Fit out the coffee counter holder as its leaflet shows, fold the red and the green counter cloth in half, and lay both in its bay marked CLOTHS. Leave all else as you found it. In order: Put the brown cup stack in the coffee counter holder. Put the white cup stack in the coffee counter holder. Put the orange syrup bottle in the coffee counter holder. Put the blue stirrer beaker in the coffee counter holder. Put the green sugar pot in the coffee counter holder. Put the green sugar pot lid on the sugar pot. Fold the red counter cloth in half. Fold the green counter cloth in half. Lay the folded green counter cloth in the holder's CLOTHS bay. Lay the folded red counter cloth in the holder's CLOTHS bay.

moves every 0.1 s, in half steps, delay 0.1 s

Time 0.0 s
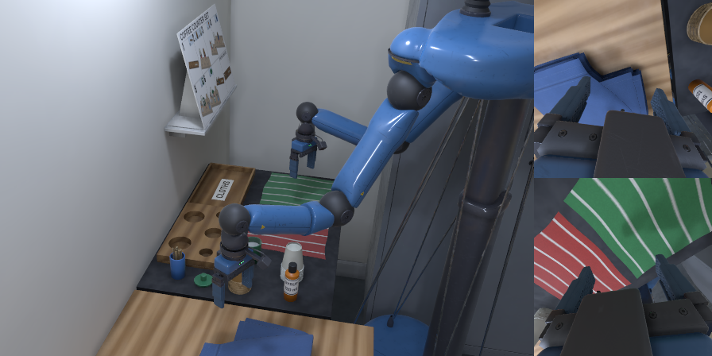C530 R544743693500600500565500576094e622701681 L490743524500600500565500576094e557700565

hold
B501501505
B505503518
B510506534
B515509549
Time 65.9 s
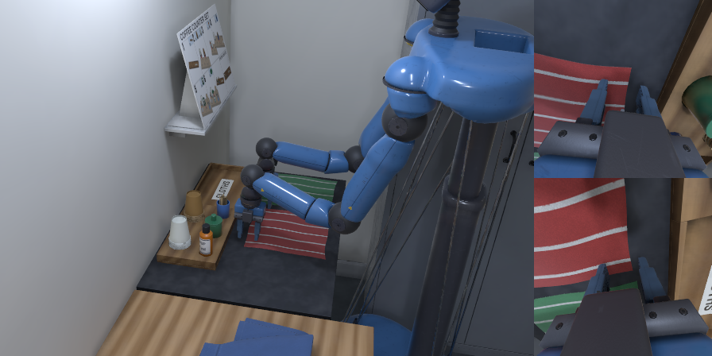C530 R509771677497600501402497520046e590719677 L498772629497600500402497520046e568723590

hold
R501508498500500498500 L503508495500498498500
R501514498499498496500 L508514492
R501516498499498496500 L508516492499498496500
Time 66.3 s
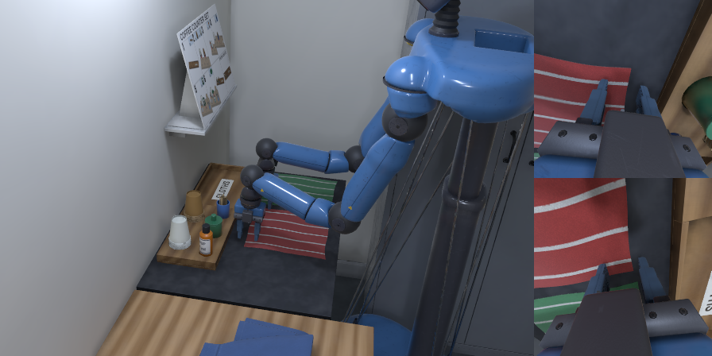C530 R509771677498600500402498520046e590719677 L498772629498600500402498520046e568723590

R501514498 L505516495
R501514498500500498500 L503514497
R502512500 L501512498
R500506500
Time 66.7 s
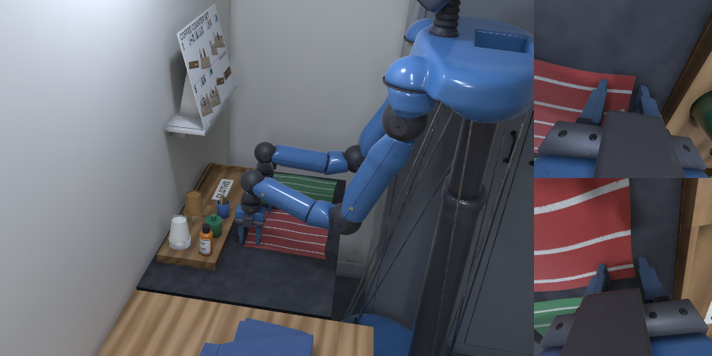C530 R509775677500600500402500519046e589719676 L499776627500600500402500519046e569724589

hold
hold
hold
R500504500
R500506500
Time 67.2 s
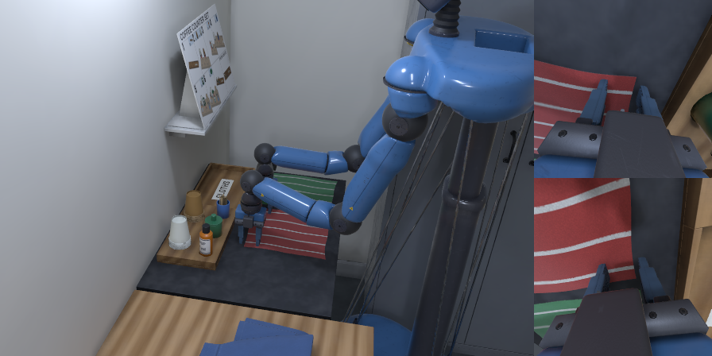C530 R509776677500600500402500519046e589718677 L499776627500600500402500519046e569724589

R500508500
R500510500500500500460 L500506500500500500460
R500508500500500500460 L500506500500500500460
R500508500500500500460 L500506500500500500460
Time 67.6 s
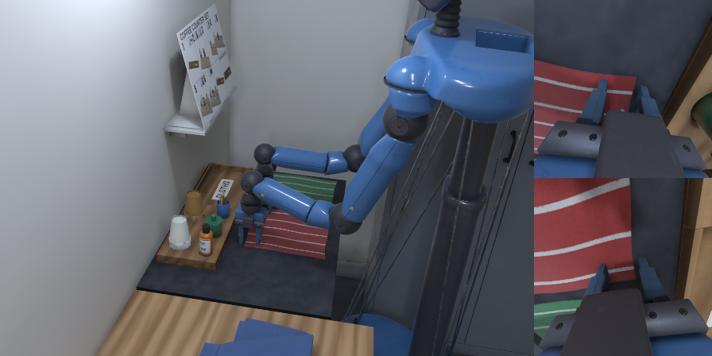C530 R509776677500600500402500519046e589718677 L499776627500600500402500519046e569723589

hold
hold
R496506501500500502465 L496504499500500502466
hold
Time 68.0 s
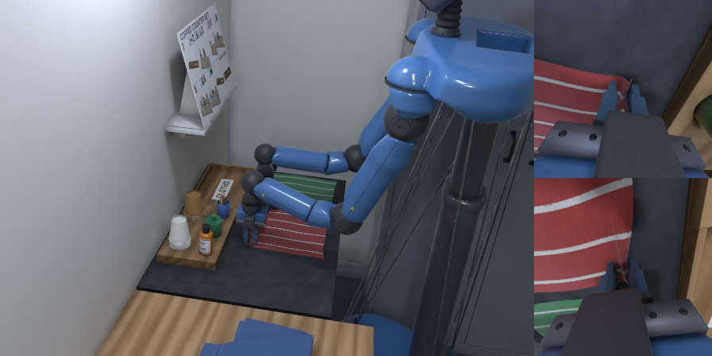C530 R510776676501600500402501519013e589718676 L500776627500600500402500519012e569723589

R494508501 L494506501
L496508501
hold
R496506501
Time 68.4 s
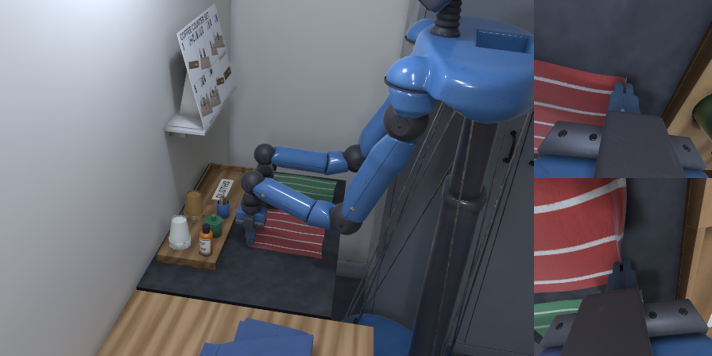C530 R510776677501600500402501519002e589718676 L500776627500600500402500519003e569724589

hold
hold
R506498499499498504500 L506498499503500503500
R518486497500498508500 L518486497502500508500
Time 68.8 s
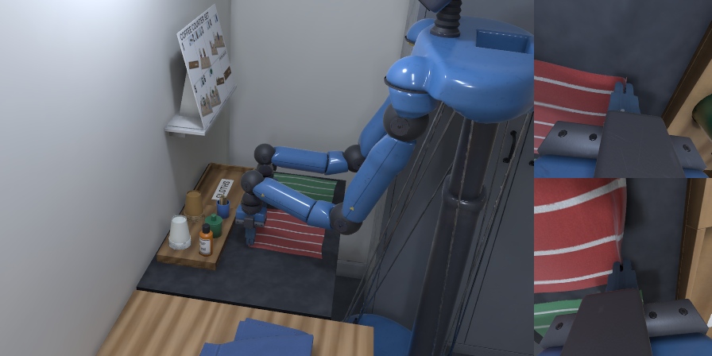C530 R510776677500600500402500519002e589718676 L500776627500600500402500519003e569724589

R538462494503500514500 L538466494503500514500
R557442489504500517500 L559446489504500517500
R575438487503498520500 L578440484503500520500
R587442486503498520500 L589444483503498520500
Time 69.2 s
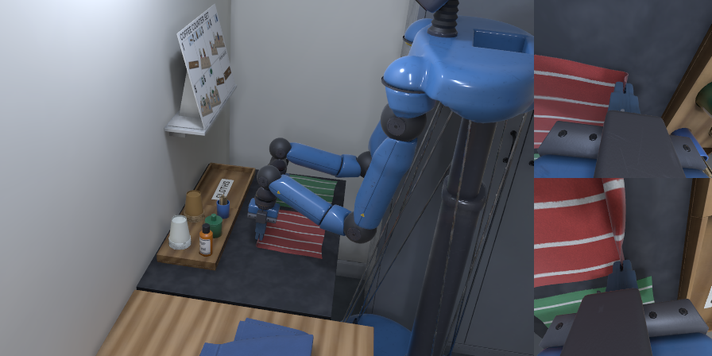C530 R519767675489599502402489518002e601724676 L509768625489599503402488519003e580727584

R595460484502500516500 L594462482503498514500
R599480483502500510500 L601482482502500510500
R601500482501500506500 L603500482501500506500
R599514483 L600514480500498502500
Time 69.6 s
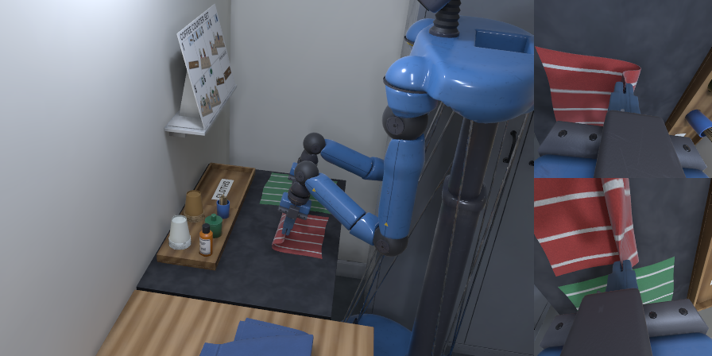C530 R540759671478597504404478517002e626728676 L531761622478597505404478518003e599728571

R585524486500498498500 L587524484
R567532489499498496500 L569532488499500496500
R549544491498500492500 L549544491498500492500
R538552494499500490500 L537552492497500488500
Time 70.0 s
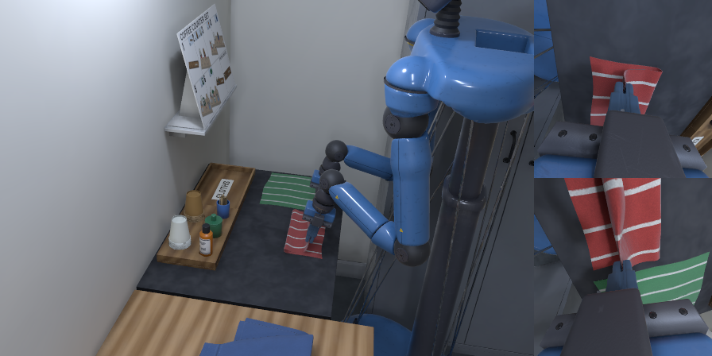C530 R558765668479598503404479517002e645727679 L549767618479598504404479517003e611726557

R526546495499500490500 L528546495499500490500
R516532498499500494533 L518532497500500494533
R510514499499500496500 L510514498499500496500
hold
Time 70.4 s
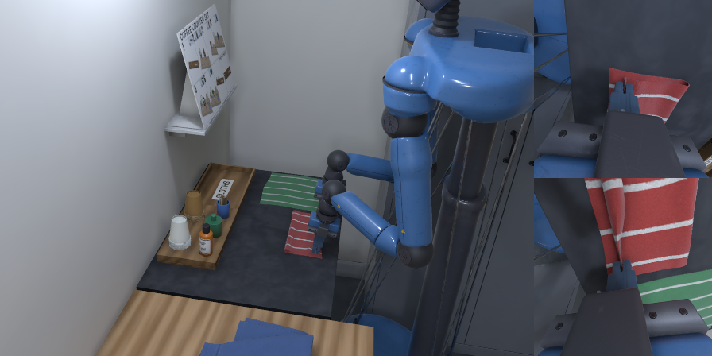C530 R563774667485599502403485517002e650727680 L554775617485599503403485517003e612724553

R500498500
hold
hold
hold
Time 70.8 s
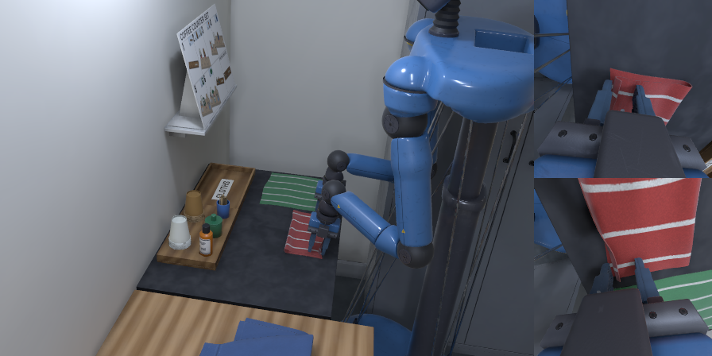C530 R563774667486599502403486517035e650727680 L554775617486599503403486517036e612724553

hold
hold
hold
R498488500 L498488500
R497474503500500500510 L497474503500500500510
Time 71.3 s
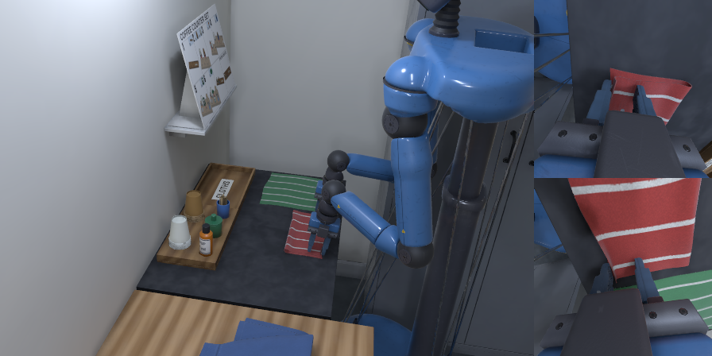C530 R563774667486599502403486517035e650727680 L554775617486599503403485517036e612724553

R489464513 L489466513
R480464528 L480464528
R466474554500500498500 L466476554500502498500
R458490579 L456490579501502498500
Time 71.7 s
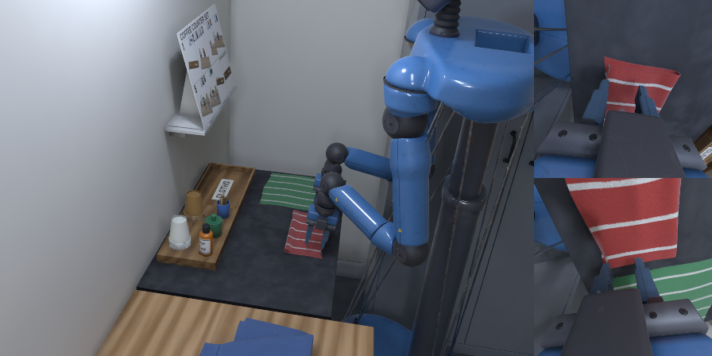C530 R561767670485599502403485517035e647727678 L552768620486599503403485517046e609726557

R451498591500502498500 L451496591501500498500
R450500593 L449498592501500498500
R452500593501502498500 L447498592501502498500
R452498595 L450498593501502498500
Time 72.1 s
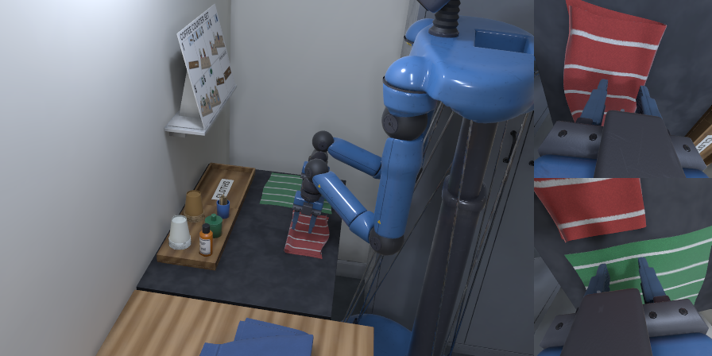C530 R551766689487599501402487518045e634729676 L541767639488599504402487518046e595729575

R450498595501500498500 L450498593501502498500
R450500595 L450498593
R450500593500502498500 L450498593501500498500
R450500593500502498500 L449498592503502497500
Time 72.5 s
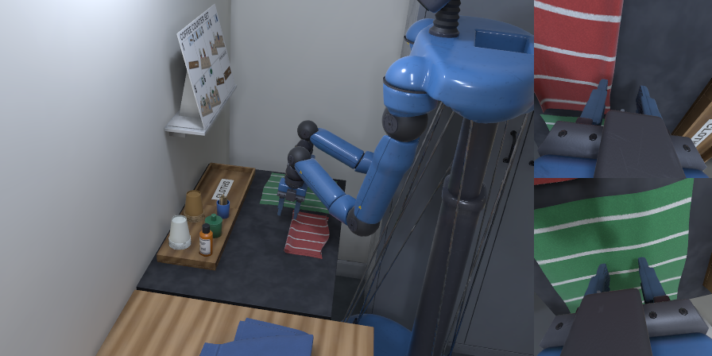C530 R540766710489599501402489518045e618728681 L530767660490599504402489519046e581725594

R450498593 L449498592
R450498593501502498500 L449498592502502500500
R451500591 L451498591501500498500
R454504586501500498500 L454504586503500495500
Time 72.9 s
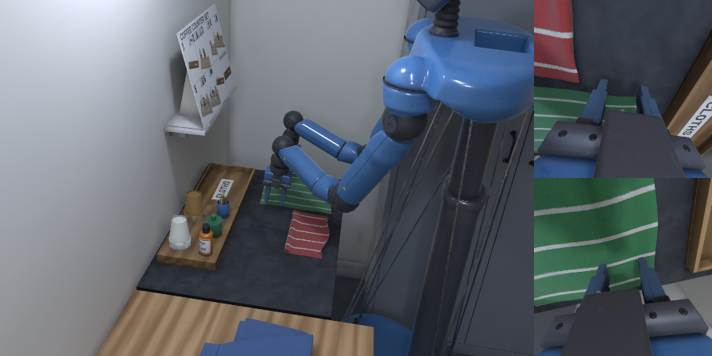C530 R529766731491600501402491520045e602723692 L518767681492600505402491520046e569716612

R467516564500500494500 L463518565502502493500
R477528541500500492500 L476530541500502492500
R490534517500500492500 L490534517500500492500
R499532502500500492500 L499532502500500492500
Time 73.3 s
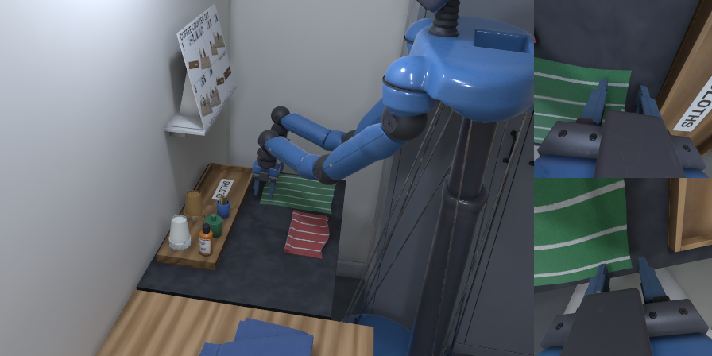C530 R521769746496600500402496520045e591715702 L510771696497600505402496521046e558702628

R501524498 L501526498
R500516498500500498500 L500516500
R500508500 L500508500
hold
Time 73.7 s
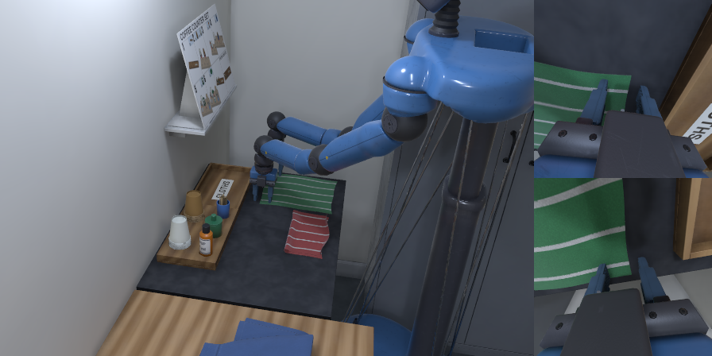C530 R521775747500600500402500520045e588713704 L510776696501600505402500521046e555697631

hold
hold
R500502500
R500506500
R500508500
